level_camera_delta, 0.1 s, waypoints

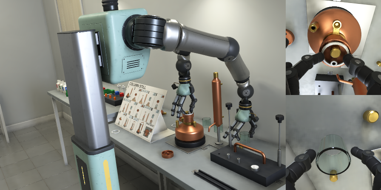R 444 640 1394, -4 100 -1, -93 -4 -36, 58, tips 0 -39 145, 23 102 129, 0 37 146, -23 102 129. L 175 492 1454, 1 100 0, 84 -1 54, 30, tips 0 25 144, 23 -78 145, 0 -23 146, -23 -79 144. Base. Camera 674, -3 26 97, 99 11 0

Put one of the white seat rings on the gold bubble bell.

R501500500499499499491t500505500i500499501m500495500r500500500 L500499500501500501497t500504500i500489494m500499499r500490495 B499500500
